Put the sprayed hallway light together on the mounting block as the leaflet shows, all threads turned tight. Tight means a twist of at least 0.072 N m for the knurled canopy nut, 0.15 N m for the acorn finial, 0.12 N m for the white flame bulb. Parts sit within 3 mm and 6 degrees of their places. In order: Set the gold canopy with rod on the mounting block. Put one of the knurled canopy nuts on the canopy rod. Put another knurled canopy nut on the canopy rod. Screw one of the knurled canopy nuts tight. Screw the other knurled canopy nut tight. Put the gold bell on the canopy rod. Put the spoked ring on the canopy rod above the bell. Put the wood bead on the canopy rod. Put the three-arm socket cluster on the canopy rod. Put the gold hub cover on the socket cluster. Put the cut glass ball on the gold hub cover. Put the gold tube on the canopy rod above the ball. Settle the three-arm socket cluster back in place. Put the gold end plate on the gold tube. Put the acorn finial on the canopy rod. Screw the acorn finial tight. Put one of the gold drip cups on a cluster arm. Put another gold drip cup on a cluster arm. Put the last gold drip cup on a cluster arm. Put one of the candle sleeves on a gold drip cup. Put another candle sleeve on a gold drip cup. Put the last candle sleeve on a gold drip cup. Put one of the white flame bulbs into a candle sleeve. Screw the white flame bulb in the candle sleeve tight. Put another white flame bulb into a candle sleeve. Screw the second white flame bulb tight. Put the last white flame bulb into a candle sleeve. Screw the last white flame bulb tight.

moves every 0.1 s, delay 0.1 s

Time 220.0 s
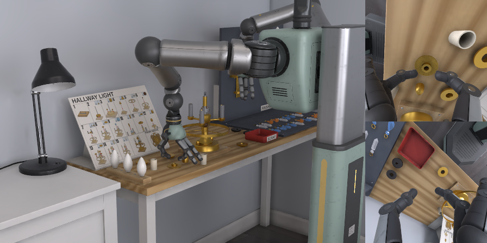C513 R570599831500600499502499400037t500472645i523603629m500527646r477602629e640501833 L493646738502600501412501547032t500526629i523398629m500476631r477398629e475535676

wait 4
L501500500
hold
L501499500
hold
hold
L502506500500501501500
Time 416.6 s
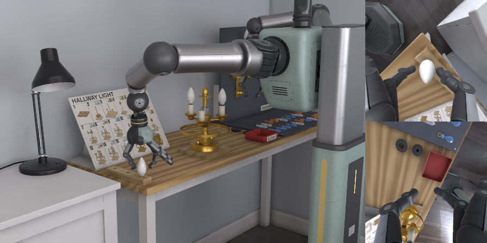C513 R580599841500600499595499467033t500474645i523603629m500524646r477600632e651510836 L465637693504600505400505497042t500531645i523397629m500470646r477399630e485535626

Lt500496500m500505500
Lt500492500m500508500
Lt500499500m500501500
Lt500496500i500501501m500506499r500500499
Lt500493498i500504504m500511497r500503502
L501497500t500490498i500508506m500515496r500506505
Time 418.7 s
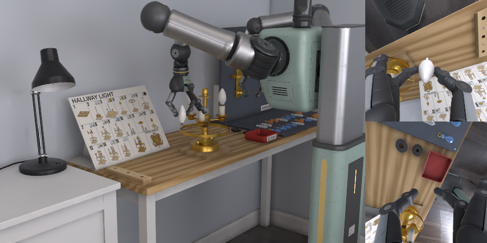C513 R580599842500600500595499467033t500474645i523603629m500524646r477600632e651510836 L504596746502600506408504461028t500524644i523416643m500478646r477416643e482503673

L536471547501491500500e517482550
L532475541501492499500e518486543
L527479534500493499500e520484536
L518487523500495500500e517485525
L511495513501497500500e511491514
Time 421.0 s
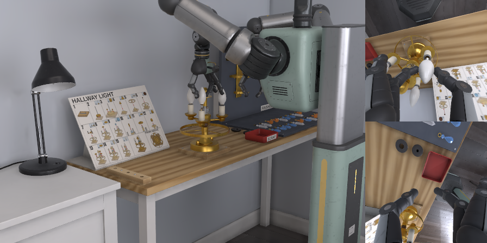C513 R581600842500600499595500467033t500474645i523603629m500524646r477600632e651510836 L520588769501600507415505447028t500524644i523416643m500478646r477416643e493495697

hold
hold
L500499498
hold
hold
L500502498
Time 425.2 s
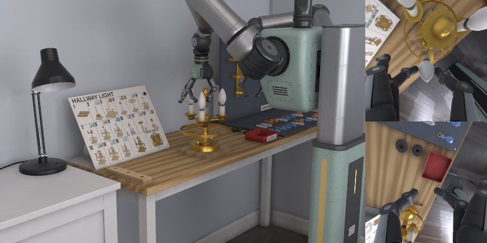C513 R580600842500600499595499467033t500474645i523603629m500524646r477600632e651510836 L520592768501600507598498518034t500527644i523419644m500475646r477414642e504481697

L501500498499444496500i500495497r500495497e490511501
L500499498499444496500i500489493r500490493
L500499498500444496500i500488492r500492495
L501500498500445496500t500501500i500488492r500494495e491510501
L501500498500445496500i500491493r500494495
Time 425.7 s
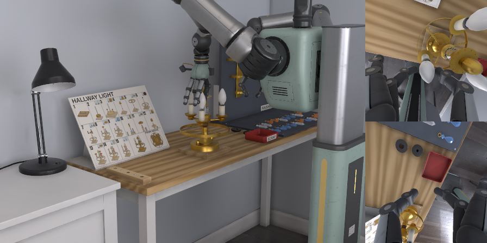C513 R581600842500600499595499467033t500474645i523603629m500524646r477600632e651511836 L520592768501600506533494594036t500528644i523407637m500474646r477406637e499487697

L501500499500445496500i500494495m500499500r500492494
L500499499500444496500e492510501
L500499499500445496500i500496496r500497497
L501499499500444496500i500496496
L501500498500444495500r500497497e494511502
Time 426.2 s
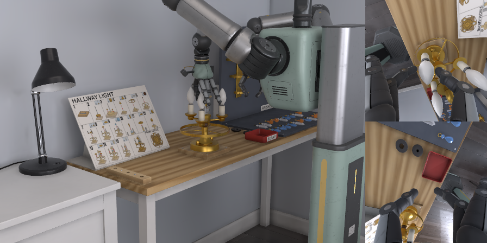C513 R581600842500600499595500467033t500474645i523603629m500524646r477600632e651510836 L520592768501600507436495577038t500528644i523403634m500473646r477400632e494492697

L500500499500444495500
L500499499499445496500r500496496
L500499499499444496500r500496496e495510503
L500499499500444496500i500496497
L500499499500448496500r500496496
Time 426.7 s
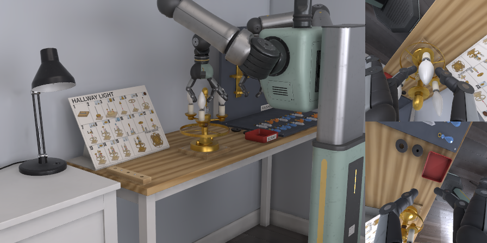C513 R581600842500600499595499467033t500474645i523603629m500524646r477600632e651511836 L520592768501600507401502483038t500528644i523403634m500473646r477401632e491498698

L500500498500468498500
L500500498500489499500i500496496
hold
L501499499500500500500i500496497r500496496
Li500498498
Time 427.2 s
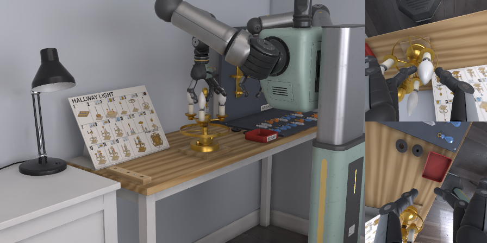C513 R581600842500600499595500467033t500474645i523603629m500524646r477600632e651511836 L520592768501600507415505447038t500528644i523401632m500473646r477401633e490500698

Li500497497
Lt500499500m500501500r500496496
L500499499500501500500t500496500m500504500
L501499499
L501499499500502500500t500496500m500504500e502497501
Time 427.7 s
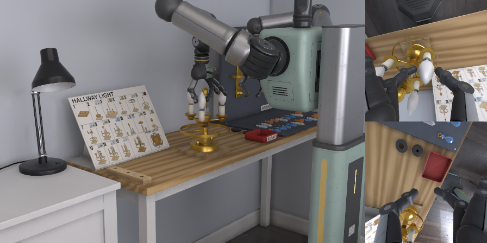C513 R581600842500600499595499467033t500474645i523603629m500524646r477600632e651511836 L520592768501600506415504447034t500527644i523398629m500475646r477402633e490499698

L501500499500507500500t500501500m500500501
L500500498501525502500t500498500i500502502m500504499r500497497
L500500498501544503500t500494498i500506505m500509497r500499499
L500499498501554504500t500490497i500506505m500514495r500503502e506490500
L500499498500556505500i500506505r500505504
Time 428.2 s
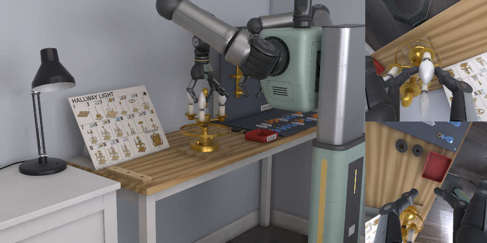C513 R581600842500600499595499467033t500474645i523603629m500524646r477600632e651511836 L521592768501600507402503481028t500525644i523399631m500479646r477403634e491498698

L500499498500557505500t500491498i500506505r500504503
L500499498501555504500i500507505m500512497r500503502e506491500
L500499498501556504500i500507505
L500499498501556504500i500507504
L500499499500556504500i500506504r500499499e509490501
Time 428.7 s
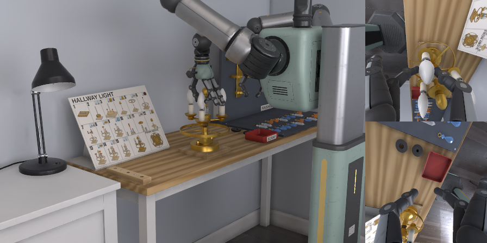C513 R581600842500600499595499467033t500474645i523603629m500524646r477600632e651510836 L520592768501600507441495581026t500524645i523410639m500480645r477412641e495491697

L500499499501556504500i500505503
L500499499501556504500i500505503
L500499499501556505500i500503501r500497498e509490502
L500499499501556505500
L500499499501555504500t500491497i500502501e509490501
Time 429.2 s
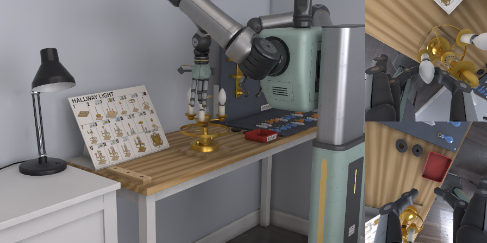C513 R580600842500600499595499467033t500474645i523603629m500524646r477600632e651511836 L520592768501600506540494591026t500524645i523418643m500480646r477415643e500485698

L500499499501555504500i500504502
L500499499501555504500
L500499499501556504500e511490502
L501500499501557504500
L501499500500556504500
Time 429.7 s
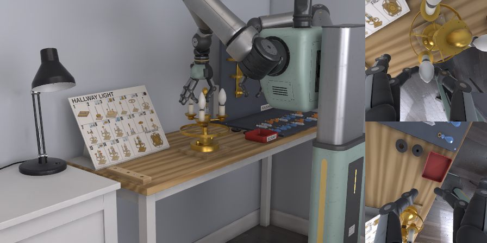C513 R581600842500600499595499467033t500474645i523603629m500524646r477600632e651510836 L520592768501600506598498522026t500524645i523421645m500480646r477415642e505481698

L500499500500552503500
L500499499501532502500
L500499499501512501500
hold
hold
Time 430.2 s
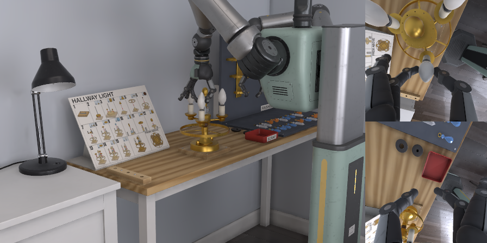C513 R581600842500600499595499467033t500474645i523603629m500524646r477600632e651510836 L520592768501600506588502453026t500523644i523421645m500479646r477415642e509477699

Lt500494499m500510497
L500499499500499500500t500498499m500503499r500499499
L500499499500497500500t500501500m500499500r500499500
L501500499500493499500r500499500
L500500499500475498500t500501500m500499500e496504500
L500500498500456497500m500499500
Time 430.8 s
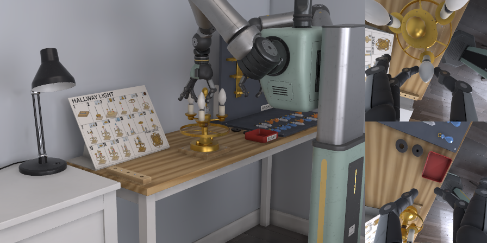C513 R581600842500600499595500467033t500474645i523603629m500524646r477600632e651511836 L520592769501600506592501462029t500525645i523421645m500478647r477414642e508478699

L500499497500446496500t500503500i500497499m500496500r500497498
L500499497500445496500t500503500r500497498
L500500498500445496500i500496498m500497500r500496497e490510501
L501500499500444496500t500501500i500490494m500499500r500490493
L501499498500444496500i500488493r500491494
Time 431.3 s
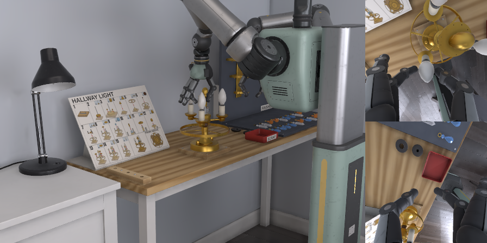C513 R580599842500600499595499467033t500474645i523603629m500524646r477600632e651510836 L520592768501600507582495557037t500528645i523418643m500474647r477415643e502484698

L500499498500444496500i500488492r500486490
L500500498499444496500i500490493r500491493e492510502
L500500498499444496500i500492493r500495496
L501499499500445496500t500501500i500491493r500495495
L501499499500444496500r500495495e492510501
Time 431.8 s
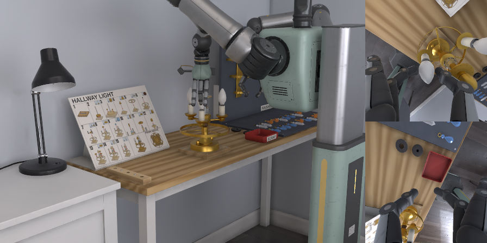C513 R581600842500600499595499467033t500474645i523603629m500524646r477600632e651511836 L520592768501600506493494600037t500528645i523403634m500473647r477403634e497489697

L501499499500444496500i500496496
L501500499500445496500r500497498
L500500499500445496500e494510501
L500499498500445496500
L500499499500444496500
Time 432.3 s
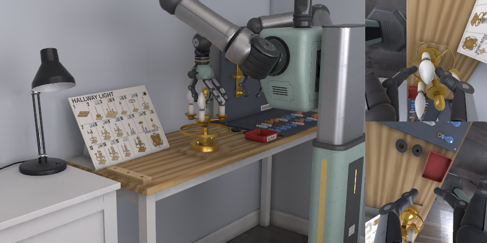C513 R581600842500600499595499467033t500474645i523603629m500524646r477600632e651511836 L520592768501600507410498544038t500529645i523398629m500473647r477397629e493495698

L500499499500445496500e494510503
L500500499500445495500
L500500499500448496500
L500500498499467497500
L500499498500489499500e501500501
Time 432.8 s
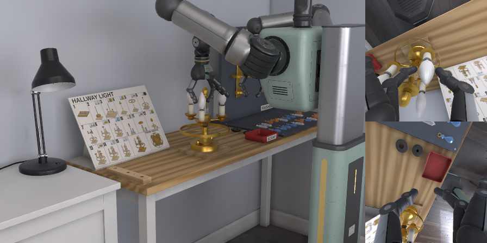C513 R581600842500600499595499467033t500474645i523603629m500524646r477600632e651510836 L520592769501600507413504450038t500529645i523398629m500473647r477397629e490500698

hold
hold
Lt500499500m500502500
L500500499500501500500t500496500m500505500
L500499499500502500500m500505500
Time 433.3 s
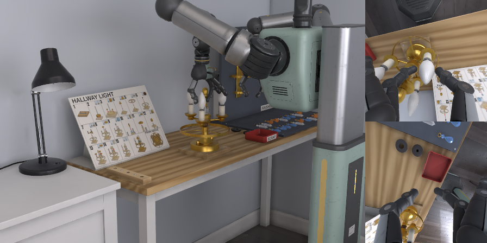C513 R581600842500600499595500467033t500474645i523603629m500524646r477600632e651510836 L521592768501600507415504447037t500529645i523398629m500474647r477397629e491499698

L500499498500507501500t500496500m500504500
L500499498500524502500t500499500
L501500498500542503500t500496499i500502502m500507498r500501501
L501500498501551504500t500493498i500505504m500512496r500505504e505491499
L500499498501553504500t500491497i500506505m500514495r500508506
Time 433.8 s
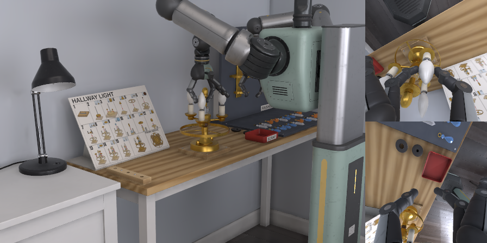C513 R581600842500600499595499467033t500474645i523603629m500524646r477600632e651510836 L521592768501600506401502488028t500525645i523398630m500479646r477398630e492497698

L500499498500553504500t500490497i500506505m500514495
L500499498500553504500i500506505m500513496r500506505e507491501
L500499498501553504500i500507505r500507504
L500499498501553504500i500507504r500507504
L499499499500553504500i500507504r500507504e507490501
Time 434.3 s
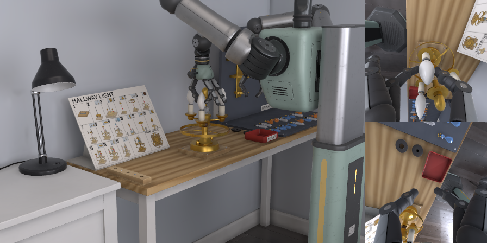C513 R581600842500600499595499467033t500474645i523603629m500524646r477600632e651511836 L521592768501600507436496577026t500524644i523408638m500480646r477410639e495492697

L499499499500553504500i500507504r500507504
L500499499501553504500i500507504r500507504
L500499499501553504500i500507504r500507504e508490500
L500499499501553504500i500507503r500506503
L500499500501553504500
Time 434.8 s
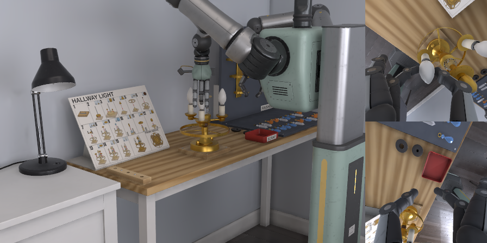C513 R581600842500600499595499467033t500474645i523603629m500524646r477600632e651511836 L520592768501600506519494598026t500524644i523418643m500480646r477419643e499487698

L500499500501553504500e509490501
L500499499501553504500
L500499499501552503500
L500499500501553503500
L501499500501554504500e512490503
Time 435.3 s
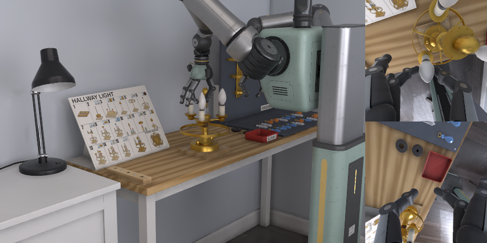C513 R581600842500600499595499467033t500474645i523603629m500524646r477600632e651510836 L520592768501600506595497530026t500524644i523423645m500480646r477422645e504481698

L501499499501552504500
L501499499501543503500
L500499500500531502500
L500499499500518501500
hold
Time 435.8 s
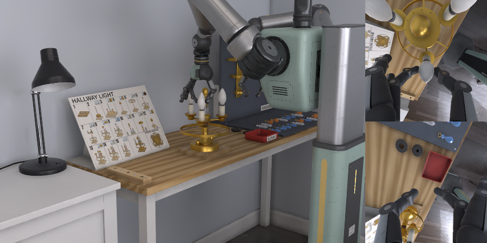C513 R581600842500600499595499467033t500474645i523603629m500524646r477600632e651510836 L520593768501600506589502455026t500523644i523423645m500480646r477422645e509478699

hold
hold
Lt500496499m500507498
L501499499501499500500t500499500m500501500
L501499499501497500500t500501500m500499500
L500499499500493500500
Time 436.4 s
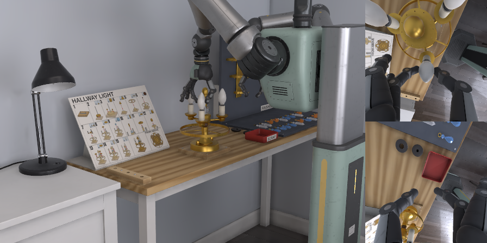C513 R581600842500600499595499467033t500474645i523603629m500524646r477600632e651510836 L520592768501600507589502454028t500524644i523423645m500478647r477422645e508478699

L500500499500478498500t500501500m500500499
L500500498500461497500t500502500i500498499m500499500r500498499e493507500
L499500497500452497500t500504500i500497499m500496500r500497499
L500499498500451496500t500504500i500497499m500496500
L500499498500450496500
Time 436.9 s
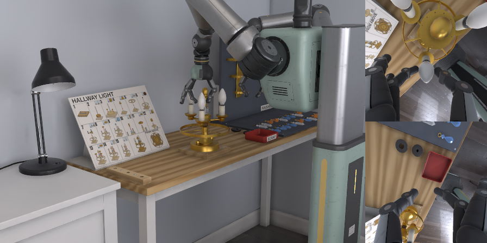C513 R581600842500600499595499467033t500474645i523603629m500524646r477600632e651511836 L520592768501600507599499512034t500527645i523420644m500475647r477420644e504481698

L500499498499451496500t500501500i500489494r500489494e492508502
L501500498499450496500i500484490r500484490
L501500498500451497500i500484490r500484489
L500500498500450497500i500488491r500489491
L500499498500451496500i500493494r500493494e493509501
